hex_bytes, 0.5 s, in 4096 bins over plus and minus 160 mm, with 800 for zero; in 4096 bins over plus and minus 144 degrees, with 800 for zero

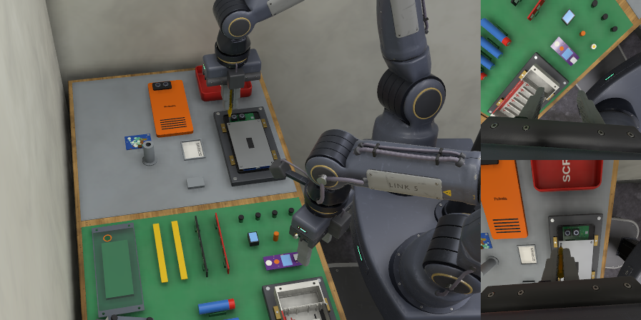R 21 978 1042, 0 100 0, 97 0 25, 7. L 169 948 658, 0 100 0, 64 0 77, 54. Base. Camera 1069, 3 74 67, 100 -4 0

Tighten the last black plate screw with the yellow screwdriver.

7ED80F800803801B2AF59800800800800800800836800800800
